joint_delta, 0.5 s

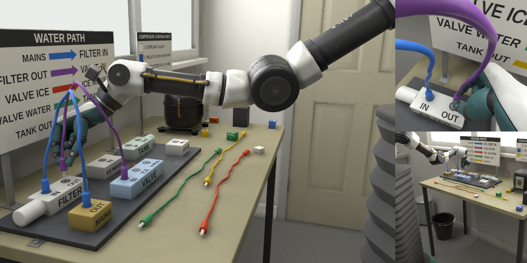R joints 46 19 51 25 -54 24, 684 -383 92, 23 40 -89, 87 -50 0, 1, tips 15 36 124, 16 59 125, 7 45 63, -10 43 56, -22 42 51. Torso joints 419. Base. Camera 547 388 353, -19 -95 -26, -98 20 0

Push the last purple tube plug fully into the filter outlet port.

R502499491503510496499t504525490i505475488m500500500r500500500l501499501 B500500500
